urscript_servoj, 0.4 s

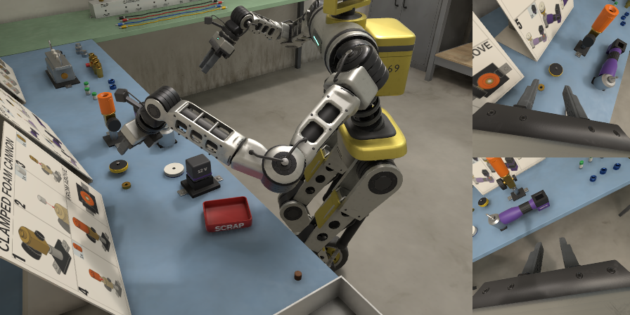R joints 17 60 -8 133 -126 79 28, 442 -267 146, 66 18 -73, 26 -97 0, 33. L joints 53 40 -36 88 -115 71 -8, 605 206 136, 55 -41 -73, -60 -80 0, 48. Torso joints 381. Base. Camera 332 1089 680, 1 -83 -56, -100 2 -4
servoj([0.2885, 1.0498, -0.1453, 2.3275, -2.2061, 1.3740, 0.4973]) # right
rq_move(179) # right
servoj([0.9197, 0.6969, -0.6367, 1.5419, -2.0086, 1.2318, -0.1399]) # left
rq_move(144) # left
set_torso([0.381])
set_base([0.000, 0.000, 0.0000])

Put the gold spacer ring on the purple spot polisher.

servoj([0.2909, 1.0485, -0.1472, 2.3268, -2.2069, 1.3755, 0.4972]) # right
servoj([0.8842, 0.6839, -0.6420, 1.4999, -2.0157, 1.1681, -0.1819]) # left
set_base([0.000, 0.000, -0.0003])
